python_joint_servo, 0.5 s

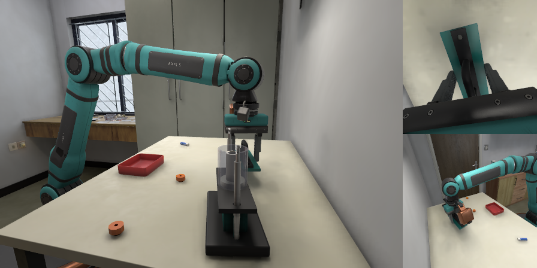R joints 0 21 79 0 80 -109, 867 -1 898, 0 0 -100, -95 -32 0, 55. Camera 961 -565 1090, -36 91 -22, 93 36 -2
arm.servo_j([0.001, 0.365, 1.384, -0.001, 1.388, -1.902])
arm.gripper.move(0.055)

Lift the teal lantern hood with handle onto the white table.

arm.servo_j([-0.002, 0.375, 1.454, 0.000, 1.308, -1.899])
arm.gripper.move(0.045)
